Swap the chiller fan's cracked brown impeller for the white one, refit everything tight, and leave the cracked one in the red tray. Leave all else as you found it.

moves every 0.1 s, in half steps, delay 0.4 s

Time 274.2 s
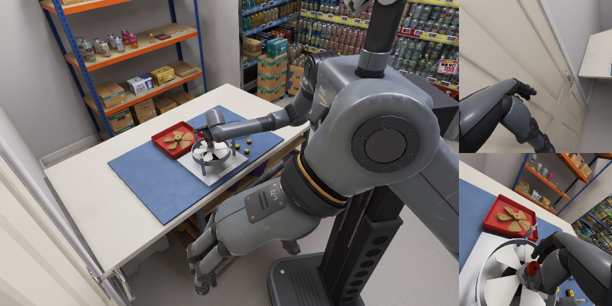C540 R468704512501600500464500593036t517520623i526573624m506573625r487541567e564661500 L501581297500600500599500512096t517513622i529394623m506393625r482393621e591594284

R499498498497398503500
R502498499498408501500
R502500499497418500500
R500498500497424500500
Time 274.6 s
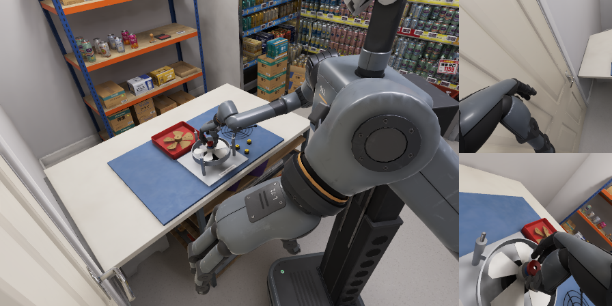C540 R467704512501600501408501539036t517520623i526573624m506573625r487541567e577650517 L501581297500600500599500512096t517513622i529394623m506393625r482393621e591594284

R498496504498430501500
R498496504498434501500
R498496504498434501500
R500496500498422501500
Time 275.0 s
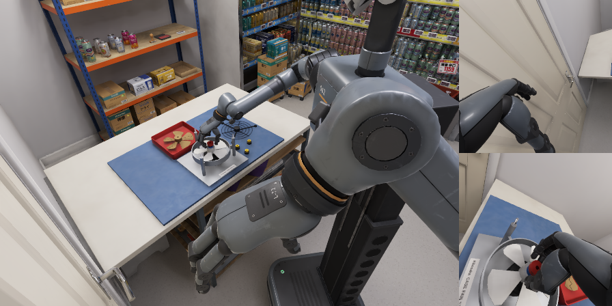C540 R467704511501600500404501473036t517520623i526573624m506573625r487541567e574628533 L501581297499600500599500512096t517513622i529394623m506393625r482393621e591594284

R499496498497412500500
R499496498497404500500
R499496498500398500500
R500498500500396500500
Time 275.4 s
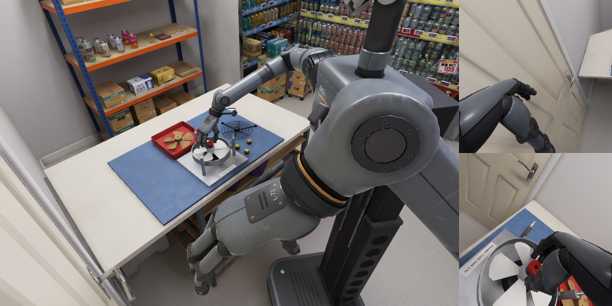C540 R467704511500600501429500429036t517520623i526573624m506573625r487541567e563615537 L501581296500600500599500512096t517513622i529394623m506393625r482393621e591594284

R498498501500394500500
R500498500502394499500
R500496500502396499500t500502500m500498500e422498454
R500496503502412499500t500505500i500497500m500495500
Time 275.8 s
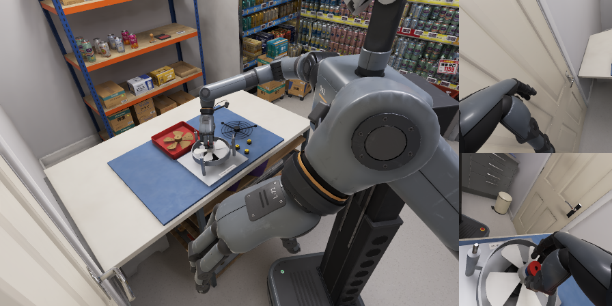C540 R468704511499600500495500400036t517520623i526573624m506573625r487541567e550625531 L501581297500600500599500512096t517513622i529394623m506393625r482393621e591594284

R500496503502432499500
R500498500502460499500t500499500i500497500m500495500
Ri500497501m500495500
Ri500497501m500495500
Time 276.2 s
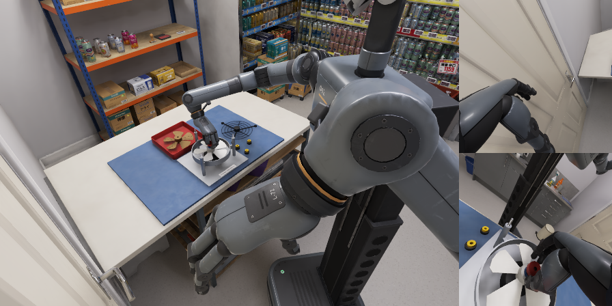C540 R468704510499600499566500425035t517521623i526573624m506572625r487541567e533627521 L501581297500600500599500512096t517513622i529394623m506393625r482393621e591594284

Ri500496500m500495500
R498500501502518499500i499494500m500499500
R498500501500544500500i499494500
R500500500500572500500i499494500
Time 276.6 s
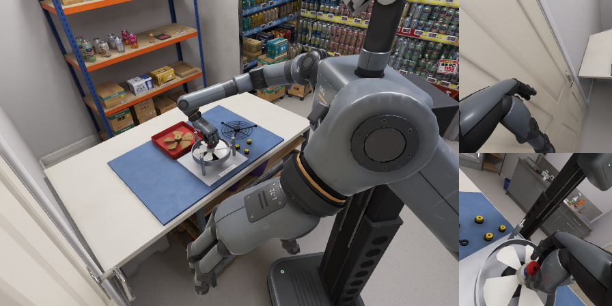C540 R468704510500600499582500443030t517521624i526569625m506565625r487541567e528627518 L501581297500600500599500512096t517513622i529394623m506393625r482393621e591594284

R500500500500592500500t500507499i500497499m500496499
R500500500500602500500t501515497i500494497m500492497r500500497
R497500500500606500500t502521495i499491496m500489495e583484549
R497500500500604500500m500488495r500500497
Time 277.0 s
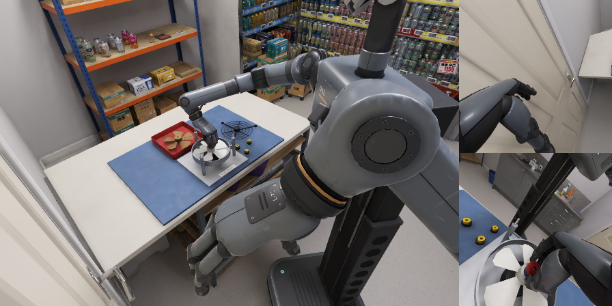C540 R468704510500600500568500426027t517520624i525564625m506564625r487541567e529627519 L501582296500600500599500512096t517513622i529394623m506393625r482393621e591594284

R498498501500606500500i499491497r500500497
R498498501500604500500r500500497
R498500504500600500500r500500497
R500502506500590500500r500500497
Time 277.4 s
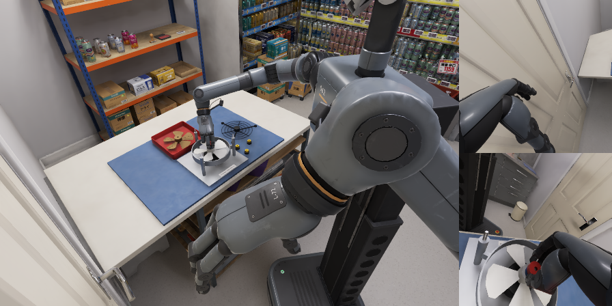C540 R468704511501600500499500400022t517525623i525562624m506564625r487541564e544626528 L501581297500600500599500512096t517513622i529394623m506393625r482393621e591594284

R501502504501576502500e537466515
R501502504501568502500r500501497e541502504
R500502503498566501500e552544492
R501500502498570501500 L501498504
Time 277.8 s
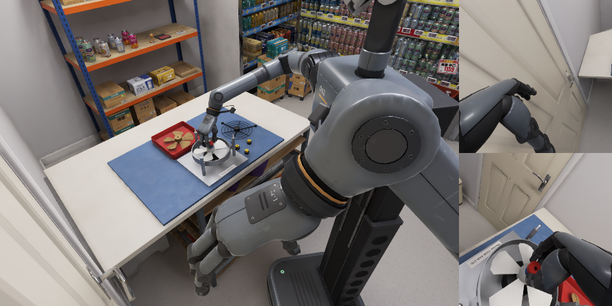C540 R467704511501600500431501427022t517525623i525562624m506564625r487541561e560619535 L501582296500600501599500512096t517513622i529394623m506393625r482393621e591594284

R500500503500574500500t501518495r500501499
R500500503503584500500
R500498503503596500500
R501498504503604500500
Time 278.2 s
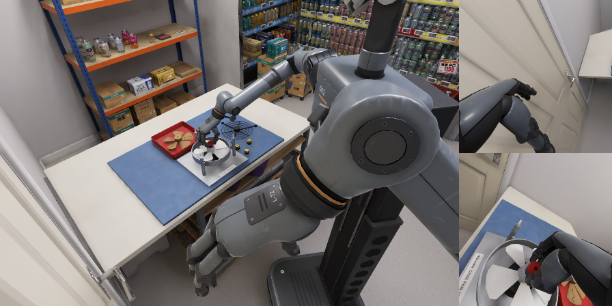C540 R467703511500600499404500470022t517525623i525562624m506564625r487542557e569619536 L501582296500600501599500512096t517513622i529394623m506393625r482393621e591594284

R501498504503606500500
R501498504502606499500
R503498503500604500500
R503498503502604499500e430544420
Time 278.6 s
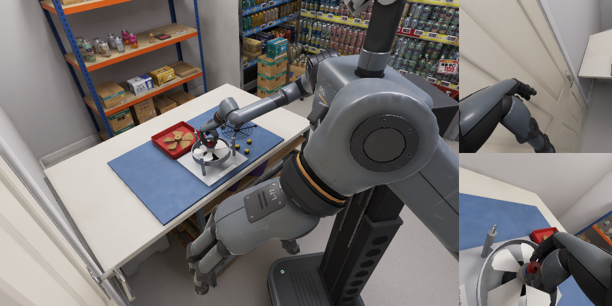C540 R467704512500600499406500535022t517525623i525562624m506564625r486542557e577641524 L501581296500600500599500512096t517513622i529394623m506393625r482393621e591594284

R504498502502604499500
R504498502502594499500
R503498500502574499500t500517495i499492497
R504498499500546500500t500508498i500496499m500495498
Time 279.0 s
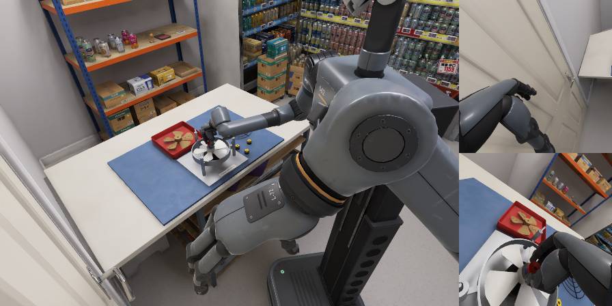C540 R467704512499600499459501591022t518525623i525562624m506564625r486542557e569658506 L501581297500600500599500512096t517513622i529394623m506393625r482393621e591594284

R504498499500518500500t501500500i500501500m500500501
Rt500499500i500501500m500501500
Rt500499500i500502500m500501500
R502498499t500498500i500502500m500502499
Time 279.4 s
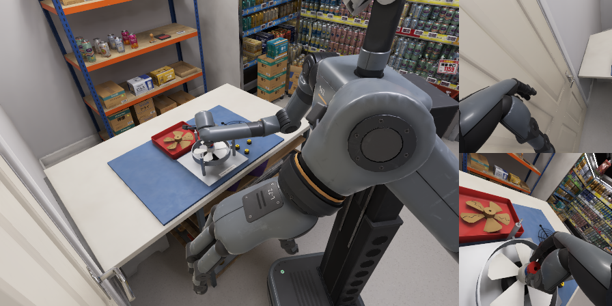C540 R468704512500600500521500598022t517525623i525562624m506564625r486542557e553663491 L501581297500600500599500512096t517513622i529394623m506393625r482393621e591594284

Rt500497500i500503500m500503500
Rt500495500i501508500m500508500r500499504
Rt499498500i501508500m500506500r500499505
Rt499500500i500505500r500499505
